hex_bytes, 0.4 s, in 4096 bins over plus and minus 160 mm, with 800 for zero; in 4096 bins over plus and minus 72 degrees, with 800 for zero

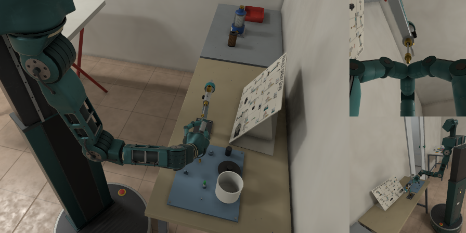R 120 770 750, 25 0 97, -65 -74 16, 0, tips 0 -8 137, 7 4 138, -7 4 138. Base. Camera 1735, 1 70 71, 100 -2 0

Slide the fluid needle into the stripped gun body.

7FA809917800800800FF0800800800800800800800800800800800800
